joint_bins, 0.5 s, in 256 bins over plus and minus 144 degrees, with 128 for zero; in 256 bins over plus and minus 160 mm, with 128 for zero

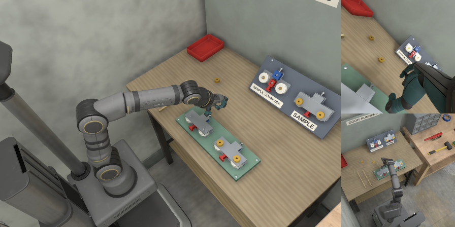R joints 15 4 -3 101 12 40 -19, 507 -107 84, -1 0 -100, 100 -9 -1, 29, tips 13 11 91, 13 68 91, 6 36 62. Torso joints 387. Base. Camera 102 -608 891, 25 59 -77, 80 -57 -17

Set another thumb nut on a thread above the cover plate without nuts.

123 142 130 117 124 125 134 91 128 128 128 128 128 128 128 128 128 128 128 128 128
